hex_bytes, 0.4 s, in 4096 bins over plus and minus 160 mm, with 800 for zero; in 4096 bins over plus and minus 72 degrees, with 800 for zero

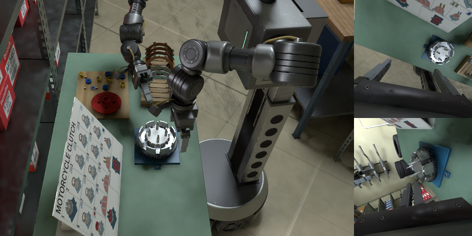R -12 1008 989, 39 38 -84, -14 93 35, 6. L 84 859 711, 0 100 0, -23 0 97, 110. Camera 1151, 7 74 67, 100 -9 0

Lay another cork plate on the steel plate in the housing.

5587CC34655F8978CBED47FE7FE8008008007FF000
